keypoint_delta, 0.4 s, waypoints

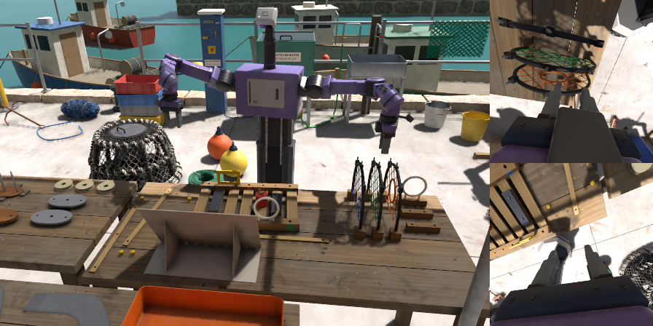R -353 688 1729, 1 100 0, -95 1 31, 50. L 565 723 1489, 0 100 1, 12 0 99, 38. Base. Camera 1033, -1 46 89, 100 2 0

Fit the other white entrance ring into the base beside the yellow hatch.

R500500500 L645560518502500500502501500 B500500500
